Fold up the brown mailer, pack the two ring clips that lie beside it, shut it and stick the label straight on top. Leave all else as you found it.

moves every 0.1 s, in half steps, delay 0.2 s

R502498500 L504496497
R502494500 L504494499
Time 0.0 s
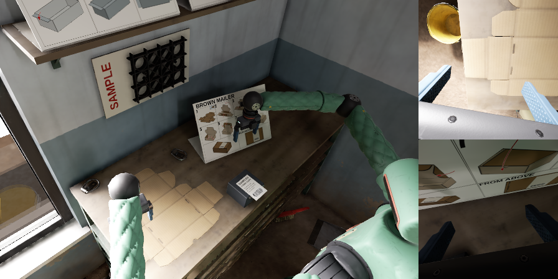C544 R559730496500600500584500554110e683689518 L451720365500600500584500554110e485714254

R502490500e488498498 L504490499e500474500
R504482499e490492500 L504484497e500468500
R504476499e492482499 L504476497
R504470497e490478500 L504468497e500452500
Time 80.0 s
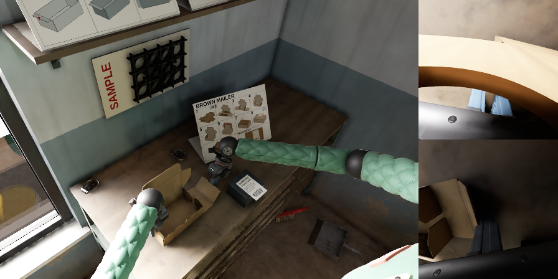C544 R517748430474593474565537567000e653680414 L464752375499600500569501572009e441685252

R461452458500500500510
R458456454500500500509
R456464452500500498517e452500506
R459476456509500493500
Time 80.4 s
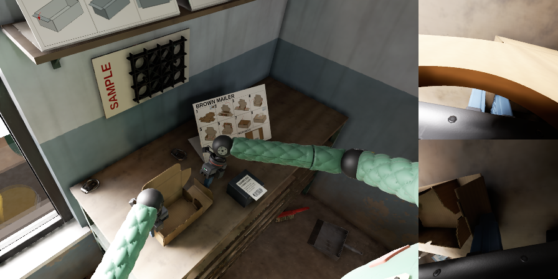C544 R510739422474593474565537567010e648680414 L464752375499600500569501572009e441685251

R461486460516500485500
R463498461523500478500
R466510463526500476500
R475516472525500476500
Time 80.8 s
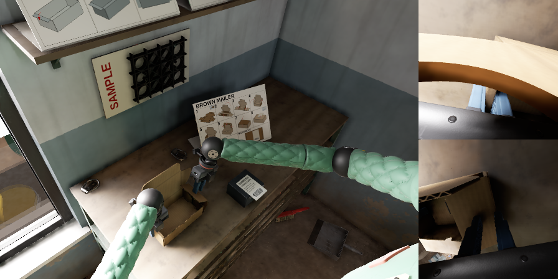C544 R501736414481596481567527569020e636679416 L464752375499600500569501572009e441685252

R487520484519500481500
R492524489516500485500
R497528492512500488500
R497528494
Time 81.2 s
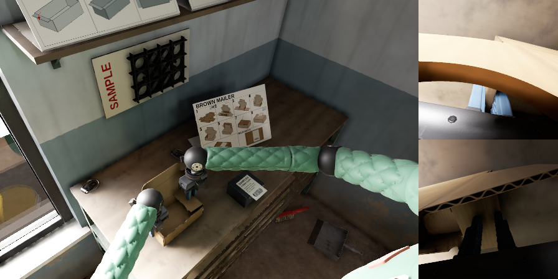C544 R496737409496600496570506571020e624678416 L464752375499600500569500572009e441685252

hold
hold
hold
hold
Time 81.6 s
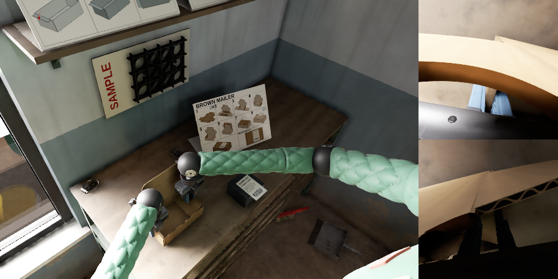C544 R496739408501600501570499571021e621678415 L464752375499600500569501572009e441685252

R500504498509500493500
R500494500521500480523
R505492503525500476500
R509494509521500480540
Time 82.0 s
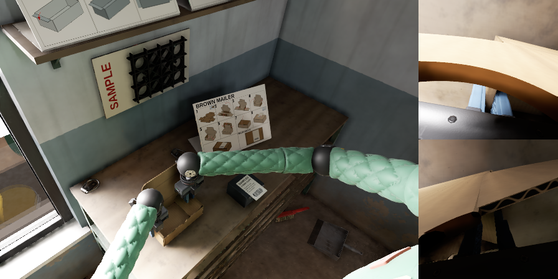C544 R496739408508599508570489571020e616677415 L464752375499600500569501572009e441685252

R516502512507500495536
R516506514493500507510e521498505
R511516508480500517500e536508500
R500524498477498522482
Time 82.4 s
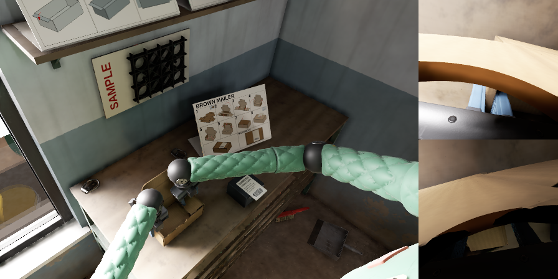C544 R497739410515598516569478570064e616675416 L464752375499600500569500572009e441685252

R496536490483500519500
R492542489488500514497
R494544489493500507500
R497534494496500503496
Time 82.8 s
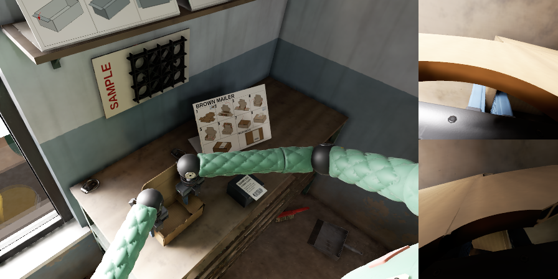C544 R497744409502600503570497571044e622679414 L464752375499600500569500572009e441685251

R502524498
R504518501500500500496
hold
R504504501500500500490
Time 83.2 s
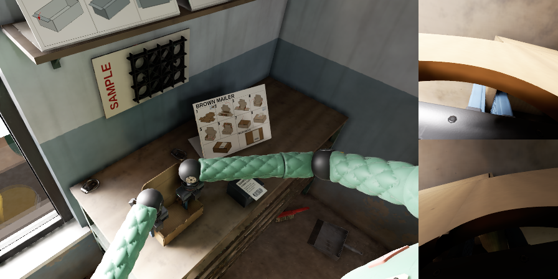C544 R496752409500600500570500572037e622681412 L464752375499600500569500572009e441685251

R509498509500500500488
R512496510
R512496510
R509498509
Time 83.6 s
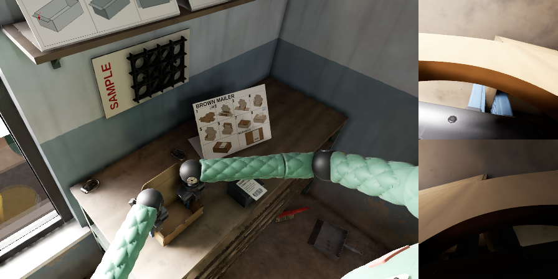C544 R497752410500600500570500572027e623681413 L464752375499600500569501572009e441685251

R507498507502500500474
hold
R505500503504500497500 L501512496
R502506498511500490500
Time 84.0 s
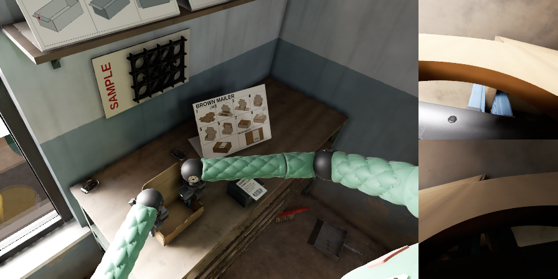C544 R499752411499600500570501572009e625681413 L464752375499600500569500572009e441685251

R504510501516500483500
R504512501521502478500
R504514501523502478500e445490499
R504512501518500483500
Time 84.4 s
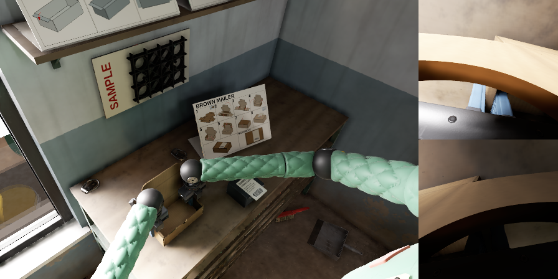C544 R499752412505600506569492572012e620680413 L464752375499600500569501572009e441685252

R502512500509500491500
R501512496496500503500
R499512494488500512500
R499512494484500515500
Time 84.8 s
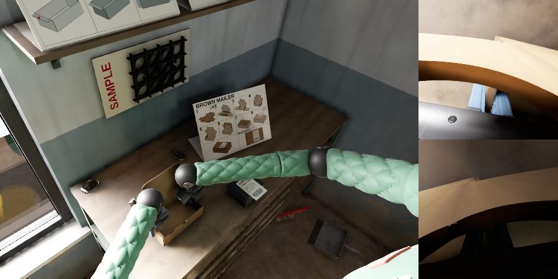C544 R499752412511599512569484571016e619679414 L464752375499600500569501572009e441685252

R499512494488502512500
R499514496495502505500
hold
R499514496
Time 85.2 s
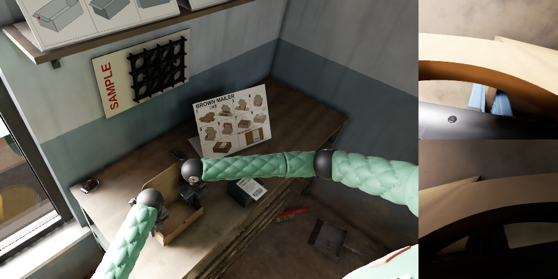C544 R499752411500600500570500572009e624681413 L464752375499600500569501572009e441685252

hold
hold
R500506498 L502504500
R500500498500502500517 L502500500500500500517
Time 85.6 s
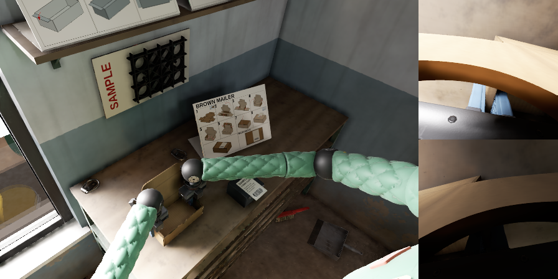C544 R499752411500600501570499572009e624681413 L464752375499600500569500572009e441685252

L502498500
hold
hold
R504490499 L504490497
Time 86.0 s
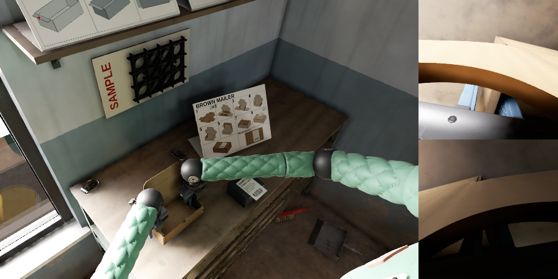C544 R498752411501600501570499571026e624681413 L464752376499600500569500572026e441685252

R504464499 L504466499
R504438499 L504438499
R502416500e493472519 L502416500
R502408500500496502514e494466525 L504404497500500500520
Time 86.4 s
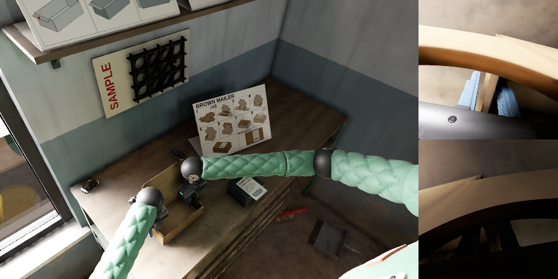C544 R498744411500600501570499571026e624679415 L464744375499600500569500572026e440684251

R503418506497476507500 L503402493500500502500
R508434511496454511500 L502402488500498502500e477472508
R511440517496444513500 L503398479500496502500e476468504
R513444518494440515500 L500394476501494504500e476468500
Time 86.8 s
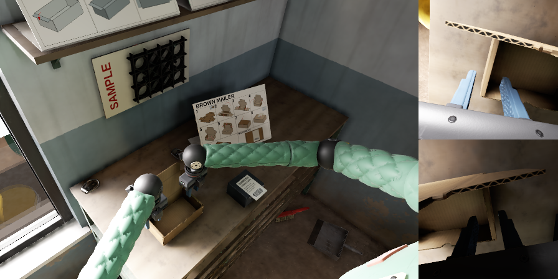C544 R499730413496600500558503581040e628672421 L464726374498600501569500572046e435678251

R516448524494440515500 L483396484503494504500e477468506
R519456531494440515500 L463404498503494504500e476466512
R522472539496442513500 L438432520502494502500
R526486549494442515500 L415456538503494504500
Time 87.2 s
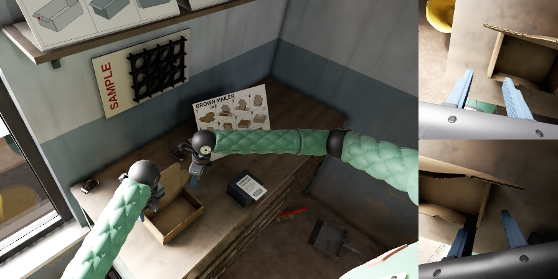C544 R501720417487599493518510598040e635664426 L461706371496600503566501575046e429671250

R526496549494444515500 L405482550501494504500
R526498547496448513500 L403492554503494504500
R517496528497466509500 L404502556503494504500
R507496509 L406510556503494506500
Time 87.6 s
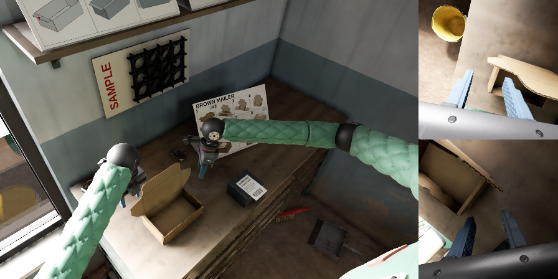C544 R506718427482597483477513597040e643659429 L442700381494600504563501578046e427666255

L408520557503494506500e503486558
L414530556505494503500
R502498498 L418542558505494503500
L424552557505496505500
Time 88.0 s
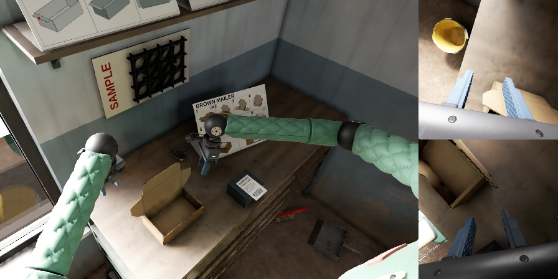C544 R507718429482597482472513595040e644659429 L420706395492600505559501581046e427663264

L426556558503496506500
L426556556503494506500
L426560556505494505500
L428560556505494505500e530492588
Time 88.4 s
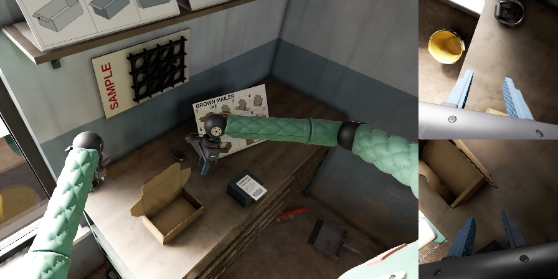C544 R507718429482597482472513595040e644659429 L404718407489599506555501583046e430663276

L432558553505494505500
L435556551503494506500
L451550536503496506500
L468542525
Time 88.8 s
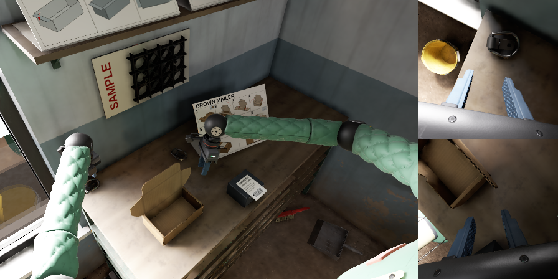C544 R507718429482597482472513595040e644659429 L391729417487599508552500585046e435662290

L485524510
hold
hold
hold
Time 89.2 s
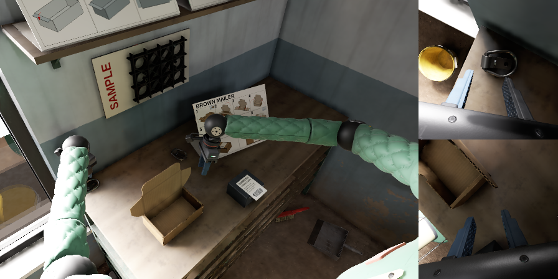C544 R507718429482597481472513595040e644659429 L386735420485599508551501586046e439661296

hold
L484532499502492500500
L469564497502486500500
L477578496
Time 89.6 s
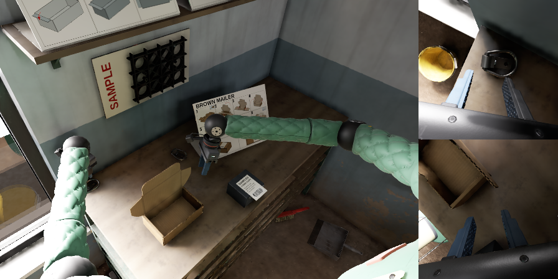C544 R507718429482597482472513595040e644659429 L384739420485599509549500587046e439662298

L493566497
L503548495
L503528495
L501510496
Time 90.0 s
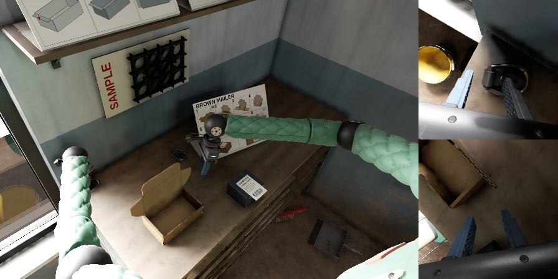C544 R507718429482597481472513595040e644659429 L382752420485599508546500589046e445664304

hold
L503496495
L503496495500500500460
L502496498500500500460
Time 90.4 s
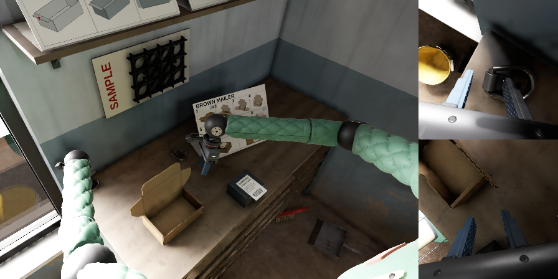C544 R507718429482597482472513595040e644659429 L382753420485598508546500589046e446664305

L502496498500500500460
L502494498500498500460
hold
hold
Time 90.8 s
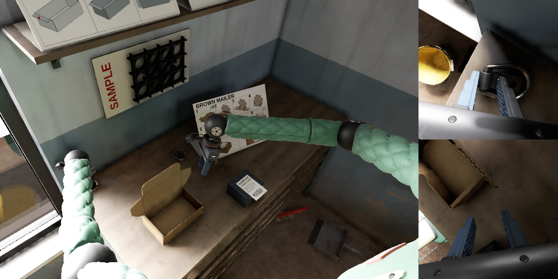C544 R507718429482597481472513595040e644659429 L382753420485598508546500589028e446664305

L503490495
L501464496
L501432496e487474508
L499400496e478466500
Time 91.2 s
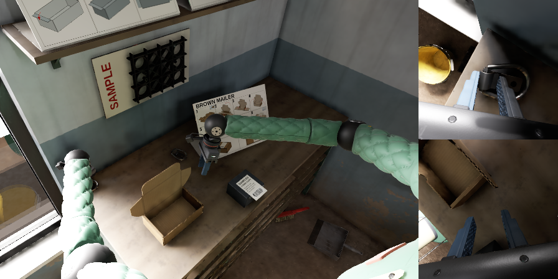C544 R507718429482597481472513595040e644659429 L382751420484598508546500589028e445664304

L499394496e480466501
L500422498502500500500e492474515
hold
hold
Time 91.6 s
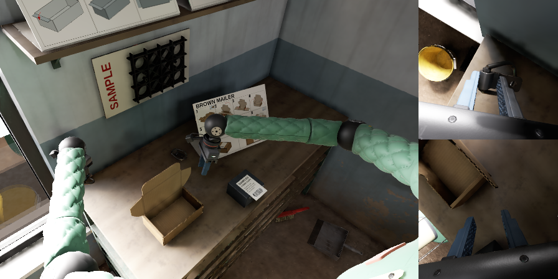C544 R507718429482597482472513595040e644659429 L382733420484598508546500589028e438660298

hold
L524462486
L550428470
L564412459
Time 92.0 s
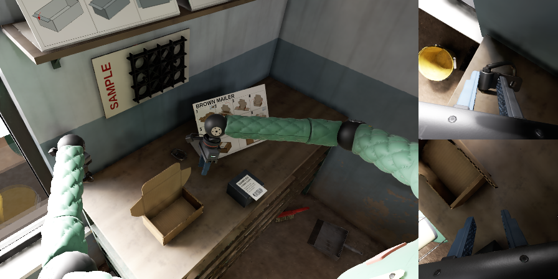C544 R507718429482597481472513595040e644659429 L385729419484598508546500589028e437660296

L568418459
L572422458500498498500e482498466
L573426460
L573424460
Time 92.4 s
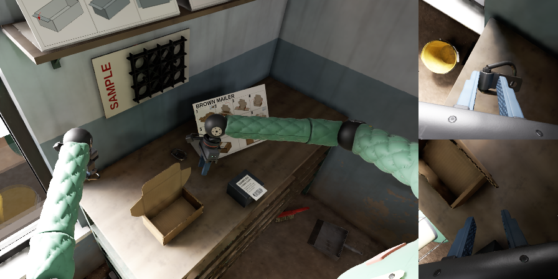C544 R507718429482597482472513595040e644659429 L397715411484598509545500589028e431661281

L573424462
L574422458
L574424458498498500500
L576428457e494494491
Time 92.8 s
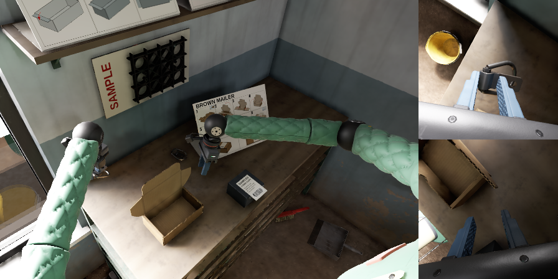C544 R507718429482597481472513595040e644659429 L412700403484598509545499589028e427661272

L583430460500498498500e495494493
L587444462
L595454463
L602470466e509512507
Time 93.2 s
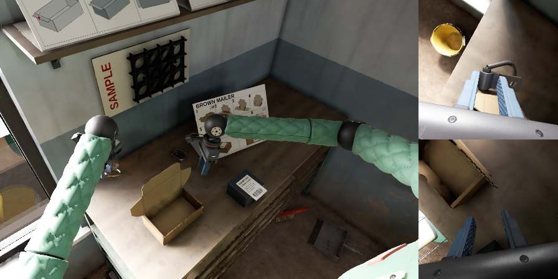C544 R507718429482597482472513595040e644659429 L428687395484598508544499590028e426660267

L606480467500498500500e497490507
L610490468e485470506
L609494471e484466513
L609498471e487466520
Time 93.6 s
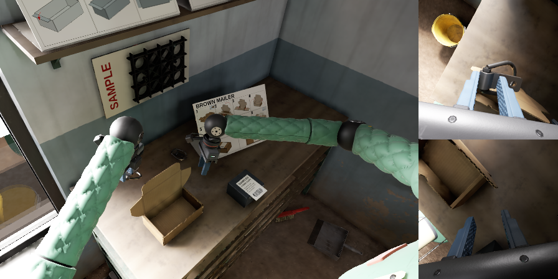C544 R507718429482597482472513595040e644659429 L452683388483598508543500590028e424658265

L609502472500498498500e498484527
L606516479e505492532
L599538486e510500537
L579560500e518516534
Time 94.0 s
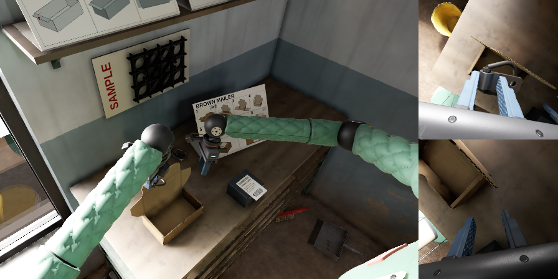C544 R507718429482597482472513595040e644659429 L471685383484598508542500591028e423654269

L556582509e529538528
L538596520500498498500e534548525
L524598523e534544521
L518602525e534544521
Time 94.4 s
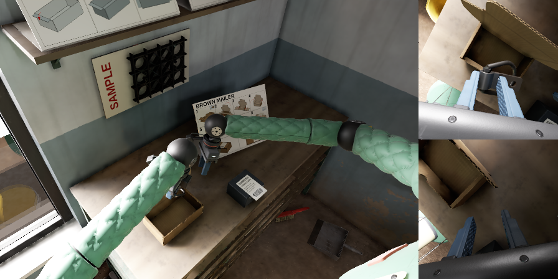C544 R507718429482597482472513595040e644659429 L483701385484598507542500591028e427660274

L514598524e533540519
L513602518e535542517
L510602515500498500500e534540513
L505600507e539552504
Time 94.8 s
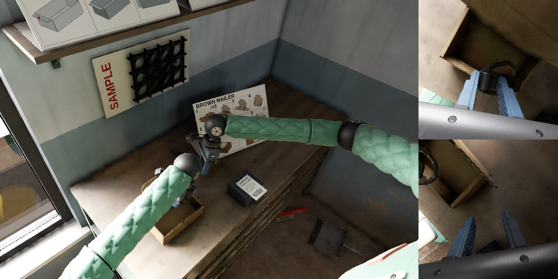C544 R507718429482597482472513595040e644659429 L487725391484599507541500591028e434668276

L503592504e538552498
L502586498e532542497
L498568498e523524502
L500552498
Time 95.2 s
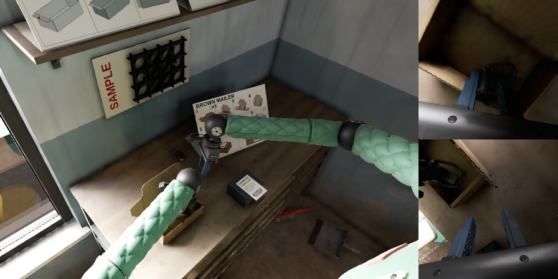C544 R507718429482597482472513595040e644659429 L487745392484599506540501592028e440677275

L501540496
L501526496
L500514498502500500513
hold
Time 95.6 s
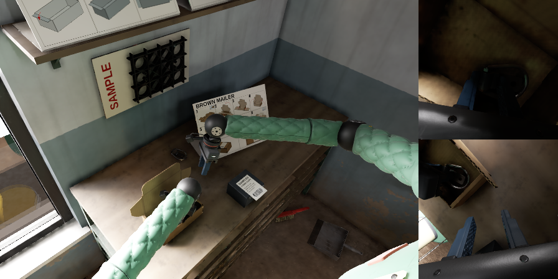C544 R507718429482597481472513595040e644659429 L487753392484599507540500592028e443681275

hold
L500500498
hold
hold
R488470514500524500506 L499464496
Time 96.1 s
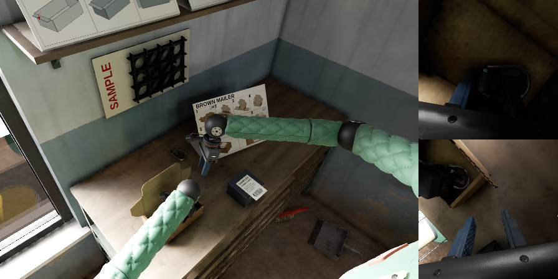C544 R507718429482597481472513595040e644659429 L487753392484599507540500592041e443681274

R477446532500548498500 L499426496e484476515
R468432544500558498500 L500400500e477466518
R466438544500560498500 L497402496500504500500
R463442548500562498500 L477426483502524500500
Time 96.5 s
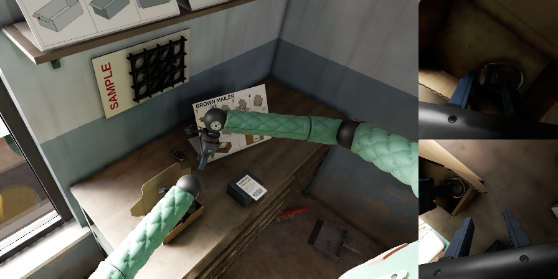C544 R502708436478597488504514599046e641657430 L487739392484598507541500591041e440677275

R460450553500560498500 L455456469502544498500
R455460558502560498500 L443474460503554495500
R455472560502560498500e438490502 L441476461505556495500
R454484564500562498500e431492499 L441476461505558495500
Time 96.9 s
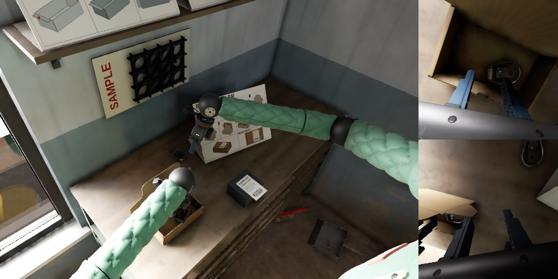C544 R494699448476597498546513588046e634655431 L478730387489598514566497575041e431669267

R454492568500560500500 L443476462503558495500
R454504566500560500500 L445476462503558495500e461446447
R457516563502560498500 L445476462503556495500
R459530561502560498500 L443474462505558495500
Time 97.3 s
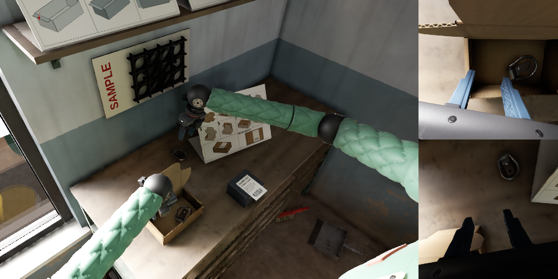C544 R485699460478597506575514564046e622654430 L468726380498598519589493546041e422658253

R462542557502560498500 L443474462505558495500
R471554545502560500500 L447476462505556495500
R476562538502560500500 L448476464504556497500
R479570536500560500500e418514467 L450476467504552497500
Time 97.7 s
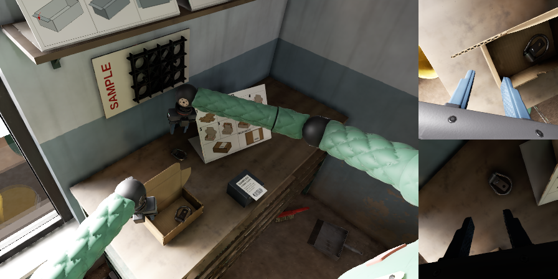C544 R477707472484598514596512526046e608657427 L456722372510597521599489506041e416648240

R483572531500560500500e415510465 L461480474504544497500
R484574529500560498500e408510458 L477486483502528498500
R486574527502558498500e402506455
R487568522502550500500e406500458
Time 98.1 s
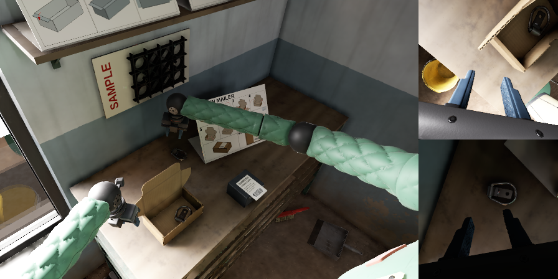C544 R472722479492598519598511483046e594660420 L447718367518597519596487475041e413641234

R492556515502536500500
R499534506500520500500
hold
hold
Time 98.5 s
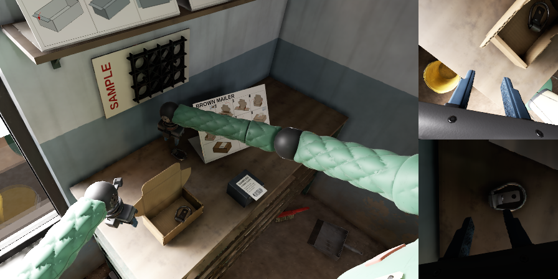C544 R469735483499598520590510457046e583661415 L446718367518597518596487475041e413641234

hold
hold
hold
R508530511500502500500
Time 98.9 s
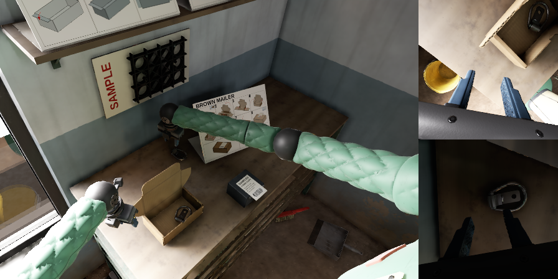C544 R470734483499598520590510457046e584661415 L447718367518597519596487475041e413641234

R511562520
R512574514500502500500
R507564503
R506546499
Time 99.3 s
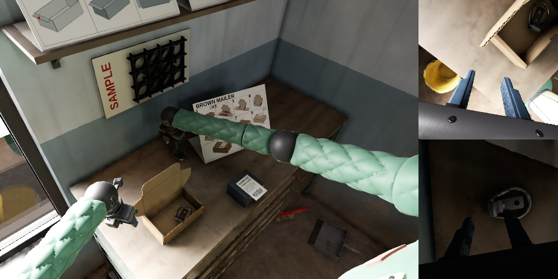C544 R470745486499598520589510456046e579662411 L446718367518597518596487475041e413641234

R506528497
R506508499
R505500495
hold
